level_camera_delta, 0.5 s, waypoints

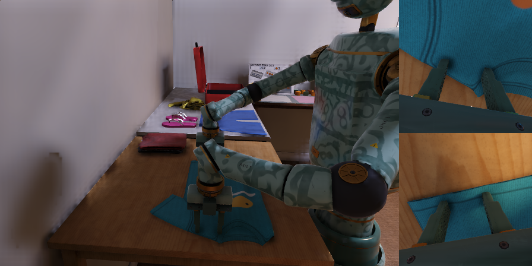R 51 471 913, 0 100 0, 100 0 -5, 46. L 35 471 527, 0 100 0, 100 0 -5, 48. Base. Camera 485, 1 35 94, 100 -2 0

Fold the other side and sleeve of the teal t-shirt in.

R506504500500500500485 L506502500500500500485
